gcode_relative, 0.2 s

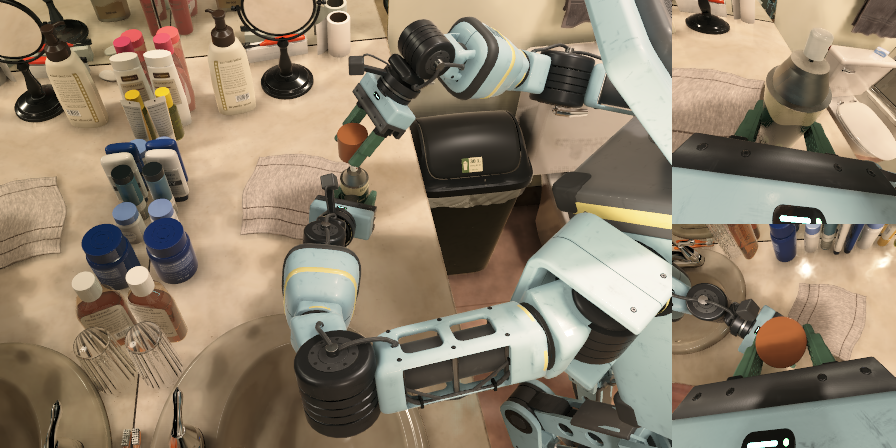R 557 222 985, 22 59 -77, 94 -35 0, 52. L 558 205 845, 45 -80 -40, -87 -50 2, 51. Camera 11 736 1744, 46 -40 -79, -68 -73 -3

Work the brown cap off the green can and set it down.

T1 G91 G1 X-3.7 Y-5.0 Z-2.2 A0.0 B0.0 C0.0 S42.4
T2 G91 G1 X-25.1 Y4.1 Z0.3 A0.0 B0.0 C0.0 S41.0
